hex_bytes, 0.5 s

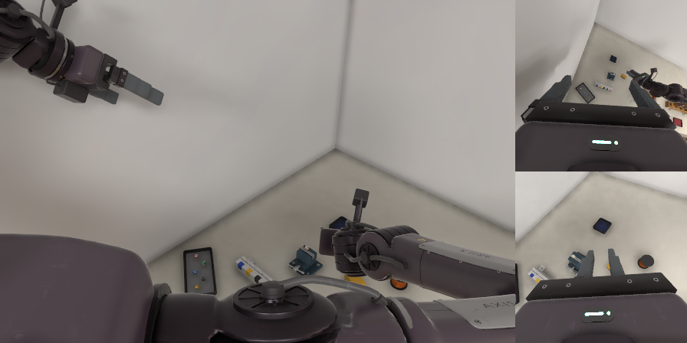R 174 628 624, 13 64 76, 99 0 -17, 26. L -209 297 624, 56 68 47, 79 -26 -56, 110. Camera 763, -1 59 81, 100 2 0

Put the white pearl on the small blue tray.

7DE7F0831800800800C3D8007FF800800800800000
